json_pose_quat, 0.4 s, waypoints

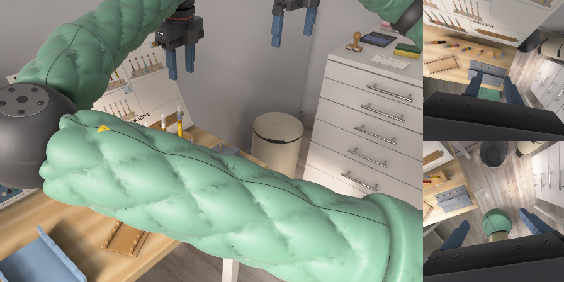R 636 -81 308, 0 0 -100, 0 -100 0, 110. L 768 162 241, 1 0 -100, 12 -99 0, 45. Camera 108 635 620, 61 -53 -59, -65 -76 1
{"right": {"position": [0.636, -0.081, 0.308], "rotation": [0.001, 1.000, 0.000, -0.001], "gripper": 0.110}, "left": {"position": [0.768, 0.162, 0.241], "rotation": [0.001, -0.998, -0.062, -0.005], "gripper": 0.045}}

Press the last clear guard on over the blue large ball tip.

{"right": {"rotation": [0.001, 1.000, 0.000, 0.000]}, "left": {"position": [0.739, 0.158, 0.263], "rotation": [-0.001, -0.998, -0.062, -0.002], "gripper": 0.108}}
